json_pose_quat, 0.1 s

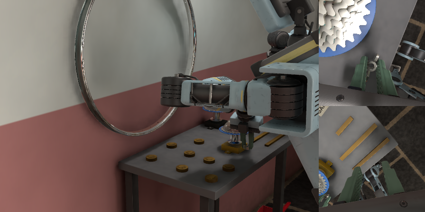R 352 -354 213, -1 0 -100, -50 -86 0, 36. L 325 -56 56, 4 -24 -97, -99 -13 -1, 17. Base. Camera -356 1330 620, 60 -76 -26, -79 -62 -1
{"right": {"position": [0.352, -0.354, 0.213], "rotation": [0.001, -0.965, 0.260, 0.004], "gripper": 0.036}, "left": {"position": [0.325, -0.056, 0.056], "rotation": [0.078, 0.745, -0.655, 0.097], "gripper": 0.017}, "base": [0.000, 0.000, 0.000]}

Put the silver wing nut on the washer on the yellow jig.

{"right": {"position": [0.351, -0.354, 0.213]}, "left": {"position": [0.331, -0.060, 0.096], "rotation": [0.060, 0.846, -0.518, 0.108], "gripper": 0.007}}
